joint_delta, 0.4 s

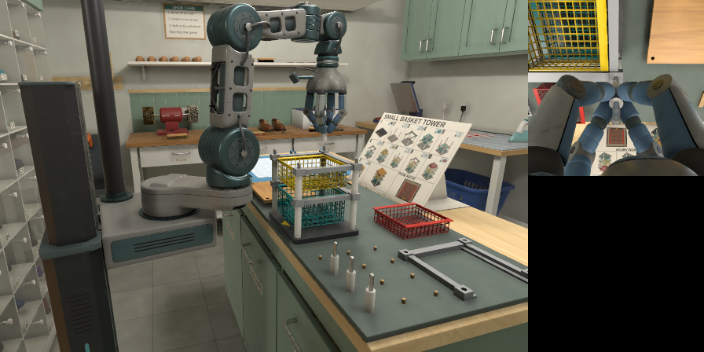R joints 40 -51 -2 94 9 88 -35, 494 -59 266, -1 -1 -100, 80 60 -1, 10, tips 0 -15 157, 15 0 157, 0 14 158, -14 0 158. Torso joints 587. Base. Camera -86 -868 391, 42 87 -26, 90 -43 -1

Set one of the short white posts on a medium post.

R505507501501445496542490t500510495i487500493m500483491r516500491 B500500500
